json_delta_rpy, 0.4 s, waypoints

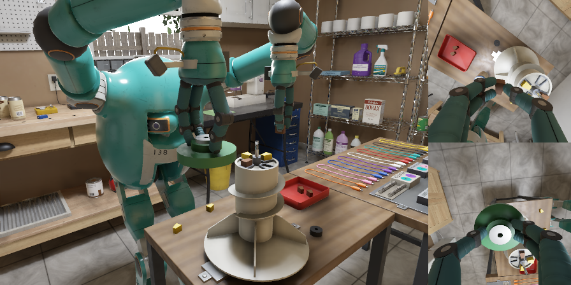R 624 -167 333, -1 0 -100, -100 0 1, 39, tips 0 -29 145, 12 27 146, -12 29 146. L 529 110 301, 0 0 -100, 55 -83 0, 10, tips 0 14 145, 12 -13 147, -12 -13 146. Base. Camera 993 -393 459, -80 53 -29, 56 83 -3

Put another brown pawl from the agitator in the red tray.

{"right": {"position": {"x": -0.1, "y": -0.3, "z": 0.4}, "grip": 0.19, "thumb": {"thumb_x": 0.0, "thumb_y": 26.2, "thumb_z": -9.1}, "index": {"index_x": 0.0, "index_y": -18.3, "index_z": -5.3}, "middle": {"middle_x": 0.0, "middle_y": -24.8, "middle_z": -7.9}}, "left": {"position": {"x": -50.2, "y": 88.6, "z": -123.4}, "rotation": {"roll": 0.0, "pitch": 0.3, "yaw": 28.1}, "grip": 0.00, "thumb": {"thumb_x": 0.0, "thumb_y": -11.5, "thumb_z": -4.4}, "index": {"index_x": 0.0, "index_y": 9.6, "index_z": -3.6}, "middle": {"middle_x": 0.0, "middle_y": 7.0, "middle_z": -2.6}}, "base": {"forward": 0.0, "left": -0.1, "turn_left": 0.0}}
